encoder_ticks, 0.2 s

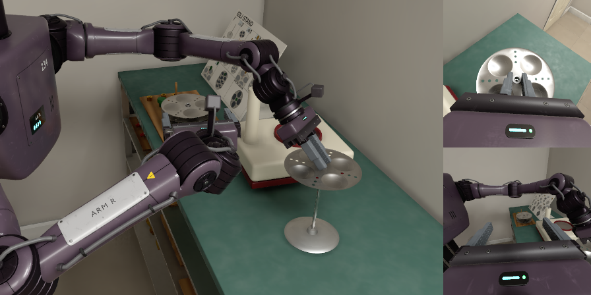R joints 61 47 -42 96 -62 54 -129, 472 -51 367, -26 96 -9, 96 26 2, 110. L joints 85 25 -75 67 -54 -17 -86, 748 61 217, 62 -32 -71, -45 -89 0, 18. Torso joints 700. Base. Camera 575 -922 837, -5 85 -52, 100 8 4
2744,2588,1567,3136,1342,2665,576,110,3010,2336,1190,2807,1434,1856,1068,18,700,0,0,2048

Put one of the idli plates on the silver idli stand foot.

2744,2588,1567,3136,1342,2665,576,110,3002,2336,1185,2805,1446,1855,1063,0,700,0,0,2048
